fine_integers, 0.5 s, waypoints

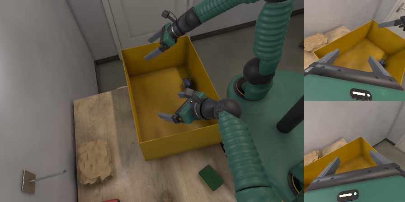R 425 -507 295, 72 -26 -65, -34 -94 -1, 110. L 409 -173 295, 44 -62 -65, -82 -57 0, 108. Camera 513 228 957, -4 -55 -83, -97 22 -9
42488,-50659,29452,26866,-4815,12463,11000,40879,-17281,29522,22603,-11783,10413,10849

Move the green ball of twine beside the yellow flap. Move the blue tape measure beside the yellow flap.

done
